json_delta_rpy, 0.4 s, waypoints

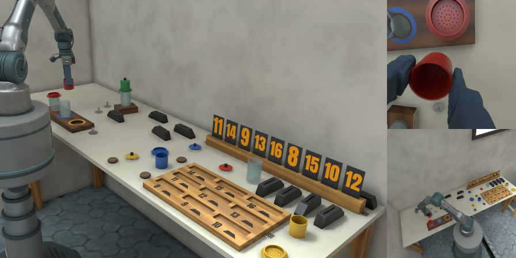R 411 433 166, 1 1 -100, 26 97 1, 52. Base. Camera -262 -1631 740, 55 75 -37, 81 -58 3

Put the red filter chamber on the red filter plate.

{"arm": {"position": {"x": -76.7, "y": 13.4, "z": 8.0}, "rotation": {"roll": 0.0, "pitch": 0.3, "yaw": 0.1}, "grip": 0.53}, "base": {"forward": 0.0, "left": 0.4, "turn_left": 0.0}}
